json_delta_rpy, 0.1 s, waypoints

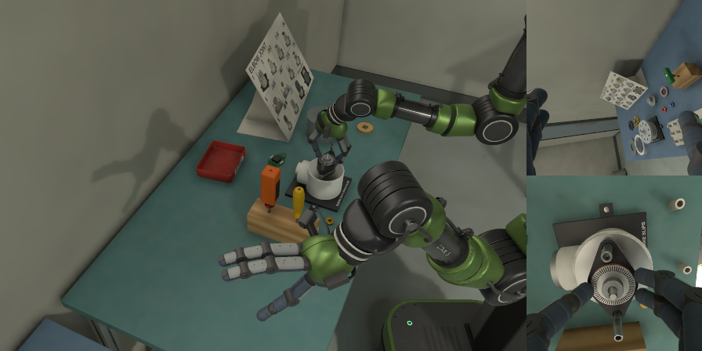R 512 -283 962, -2 0 -100, -90 43 2, 40, tips 0 -29 145, 12 28 146, -12 28 147. L 717 391 1312, 92 25 -32, -31 -8 -95, 126, tips 0 75 145, 12 -74 147, -12 -74 147. Base. Camera 698 749 1888, 0 -72 -70, -100 -1 0

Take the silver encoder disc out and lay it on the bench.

{"right": {"position": {"x": 0.0, "y": 0.0, "z": -0.1}, "rotation": {"roll": 0.4, "pitch": -0.1, "yaw": -0.3}, "grip": 0.33, "thumb": {"thumb_x": 0.0, "thumb_y": -0.6, "thumb_z": -0.1}, "index": {"index_x": 0.0, "index_y": 0.1, "index_z": -0.1}, "middle": {"middle_x": 0.0, "middle_y": 0.5, "middle_z": 0.0}}, "left": {"position": {"x": 0.1, "y": 0.3, "z": -0.1}, "rotation": {"roll": 0.1, "pitch": 0.2, "yaw": -0.2}}, "base": {"forward": -0.1, "left": 0.4, "turn_left": 0.0}}
